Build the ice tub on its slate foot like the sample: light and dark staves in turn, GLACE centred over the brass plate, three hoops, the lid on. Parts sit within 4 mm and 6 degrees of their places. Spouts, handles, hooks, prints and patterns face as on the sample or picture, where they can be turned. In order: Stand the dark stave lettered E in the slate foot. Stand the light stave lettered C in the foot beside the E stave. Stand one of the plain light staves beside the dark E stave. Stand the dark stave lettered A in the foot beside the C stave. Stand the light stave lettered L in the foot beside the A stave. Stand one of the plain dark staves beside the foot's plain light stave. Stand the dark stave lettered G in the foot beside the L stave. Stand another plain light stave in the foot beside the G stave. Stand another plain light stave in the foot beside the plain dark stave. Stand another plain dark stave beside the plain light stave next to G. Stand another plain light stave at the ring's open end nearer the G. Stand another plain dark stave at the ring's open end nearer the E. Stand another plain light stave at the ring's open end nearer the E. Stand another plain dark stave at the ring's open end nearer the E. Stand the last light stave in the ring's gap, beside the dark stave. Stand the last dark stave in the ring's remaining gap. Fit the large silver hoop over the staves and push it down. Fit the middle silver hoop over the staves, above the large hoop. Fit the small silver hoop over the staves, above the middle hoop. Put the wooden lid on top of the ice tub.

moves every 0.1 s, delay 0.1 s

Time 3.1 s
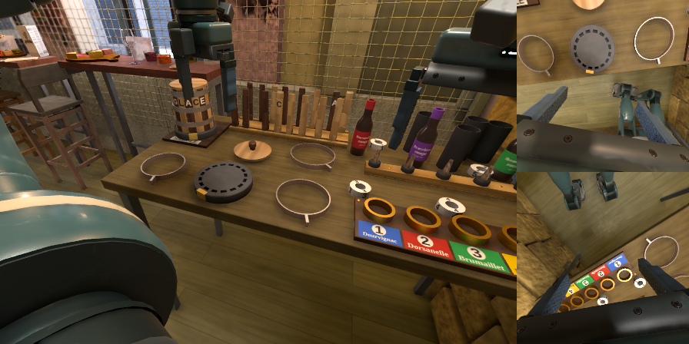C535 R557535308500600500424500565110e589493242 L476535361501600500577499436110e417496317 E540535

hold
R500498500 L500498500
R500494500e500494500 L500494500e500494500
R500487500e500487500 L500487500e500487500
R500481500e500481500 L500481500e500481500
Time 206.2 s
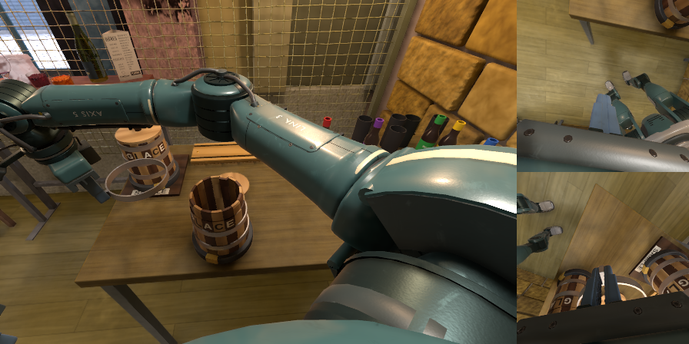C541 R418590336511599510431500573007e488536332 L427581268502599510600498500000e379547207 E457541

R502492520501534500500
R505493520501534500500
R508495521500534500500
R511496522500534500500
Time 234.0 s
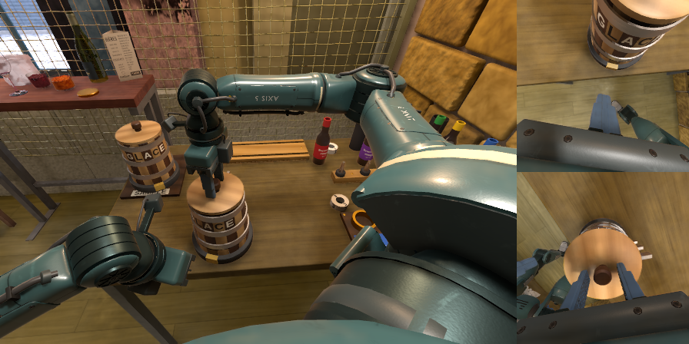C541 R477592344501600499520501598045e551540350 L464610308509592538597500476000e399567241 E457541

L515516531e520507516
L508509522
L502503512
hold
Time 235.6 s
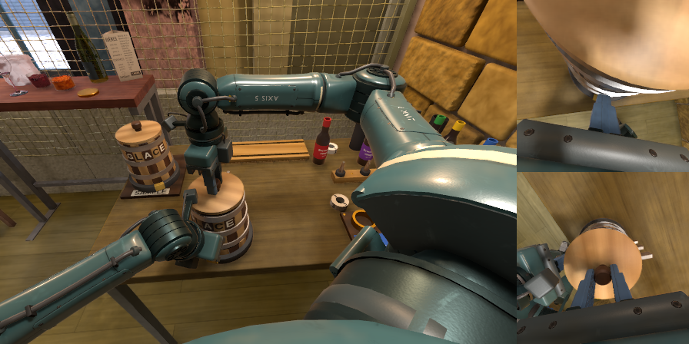C541 R477591344501600499520501598025e551540350 L472622325510590543597501476000e411572250 E457541

hold
hold
R500501501 L499500500
L499497500
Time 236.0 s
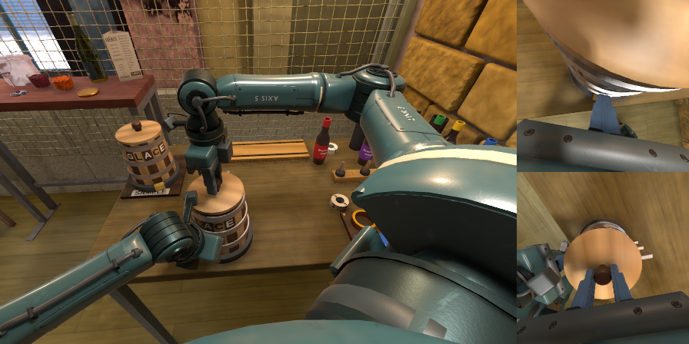C541 R477591344501600499520501598025e550540351 L472623325510590543597501476000e411572250 E457541

R500500501 L500496501
hold
L500499500
hold
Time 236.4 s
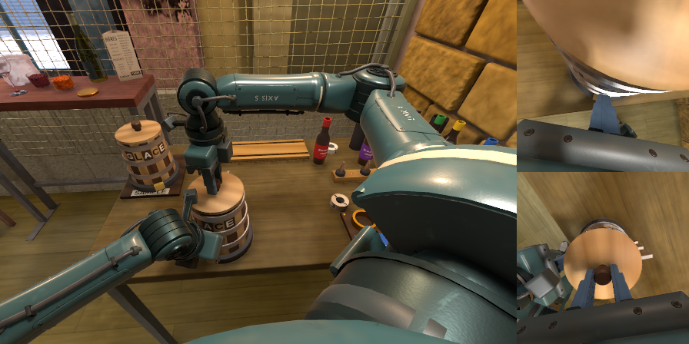C541 R477591343501600499520501598025e550540350 L472622325510590543597501476000e411572250 E457541

R500500501501500500535
hold
hold
hold
hold
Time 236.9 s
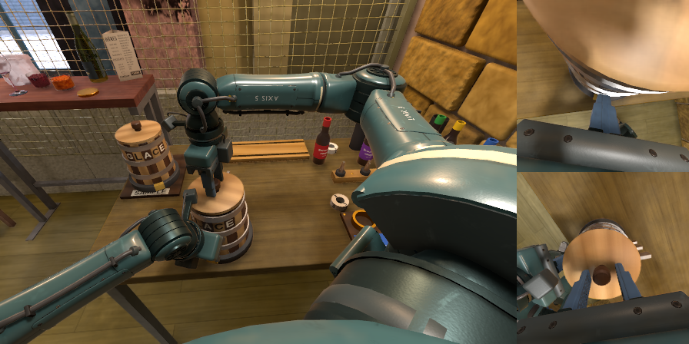C541 R477591344501600500520500598045e550540350 L472622325510590543597501476000e411572249 E457541

hold
L500499499
R500496500 L498496492
R500489500 L496490485
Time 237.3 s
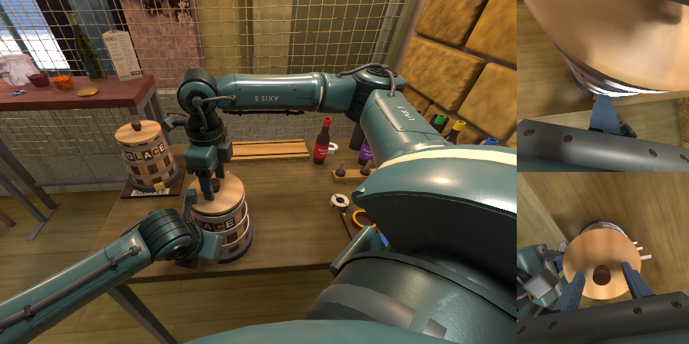C541 R477591344501600500520500598060e550540350 L472622325510590543597501476000e411572249 E457541

R500476500 L494478478497500500500
R500465500e499484500 L494468474494500501540e485480498
R500456500 L494460475491500502540e489474504
R501451499 L494455477488500503540
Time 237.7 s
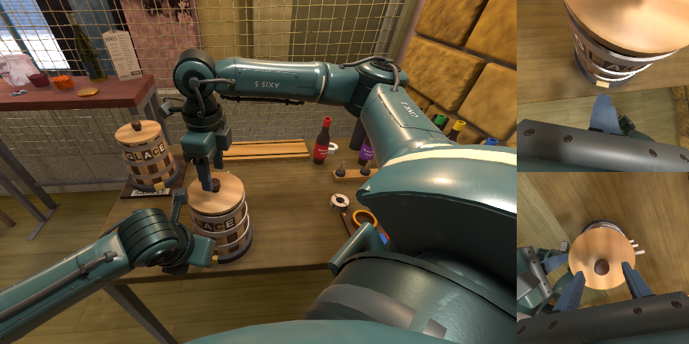C541 R477582344501600500520500598060e550536350 L469613316510591539597500476000e405568247 E457541

R501459499 L495455480488500503540
R500472500 L496459482489500503540
R500487500 L497469486492500502534
R500496500 L498479491495500501500
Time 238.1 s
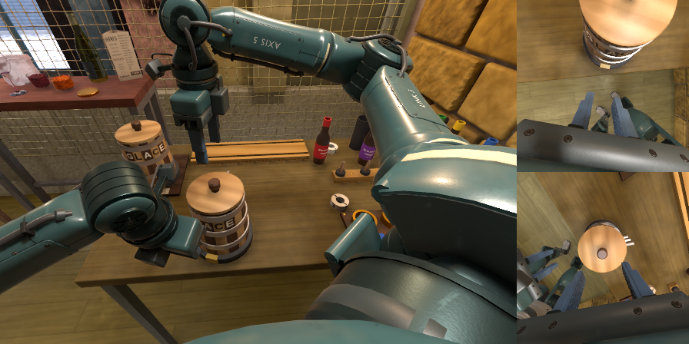C541 R477565344501600500520500598060e548530350 L467595307506597524597500476035e404556250 E457541

L499490496
hold
hold
hold
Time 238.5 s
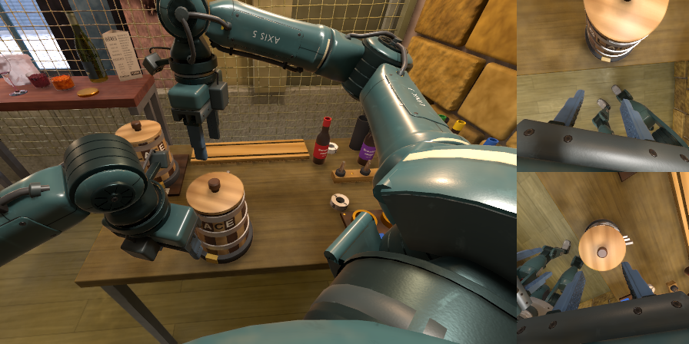C541 R477564344501600500520500598060e548529350 L467589305505598520597500476060e404553251 E457541

hold
hold
hold
hold
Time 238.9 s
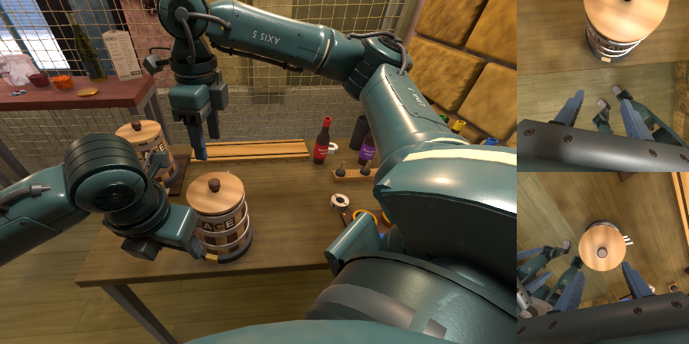C541 R477564344501600500520500598060e548529350 L467589305505598520597500476060e404553251 E457541

hold
hold
hold
hold
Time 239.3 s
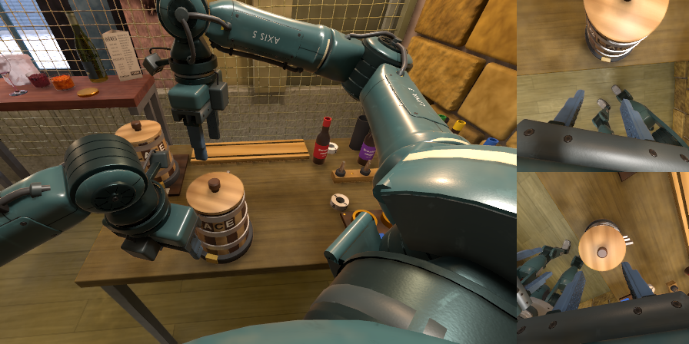C541 R477564344501600500520500598060e548529350 L467589305505598520597500476060e404553251 E457541

done
